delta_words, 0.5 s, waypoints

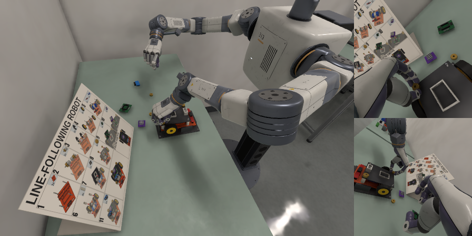R -84 470 753, -4 94 -34, -12 -34 -93, 27, tips 17 18 106, 16 76 107, 6 44 74, -10 40 66, -22 39 59. L -40 572 507, 0 100 -1, 99 0 15, 11, tips 16 -31 124, 23 -56 125, 6 -56 125, -10 -40 59, -21 -40 54. Base. Camera 657, 3 73 68, 100 -4 0

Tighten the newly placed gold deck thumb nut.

R right 0 tipaway 0t500500500m500500500r500500500l501500500 L right 2 cw 45 close 11t499485496i499508497m499506497r499498498l500499498 B500500500
